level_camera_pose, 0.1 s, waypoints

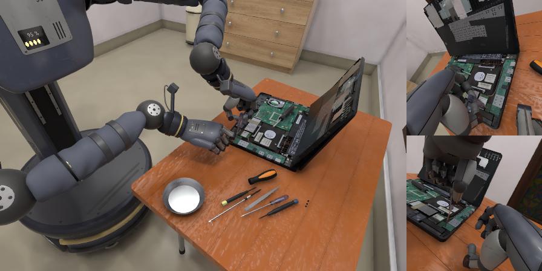R 66 458 465, 47 85 24, 87 -38 -32, 17, tips 17 24 106, 17 69 107, 7 43 74, -10 40 66, -21 39 60. L 125 415 523, 5 100 -2, -96 4 -27, 1, tips 17 -34 106, 19 -55 108, 7 -45 63, -10 -43 56, -22 -42 51. Camera 1003, 2 68 74, 100 -3 0
R517615366547585524587462468017t500500500i500500500m500500500r500500500l500500500 L531604381505600498404504473001t500500500i500500500m500500500r500500500l500500500

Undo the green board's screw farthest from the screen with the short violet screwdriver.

R517615366546585524587462468018 L531605381504600502449504414000t501484492i504517488m500501501r500501500
